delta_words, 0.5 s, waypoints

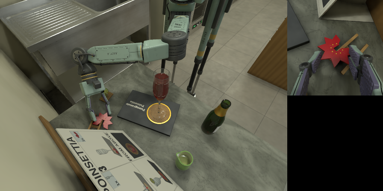R -205 545 322, 21 73 -65, -79 -26 -55, 57. Base. Camera 1434, -3 80 60, 100 4 0

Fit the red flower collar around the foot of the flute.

R right 9 up 24 away 3 tipaway 0 close 10 B500500500
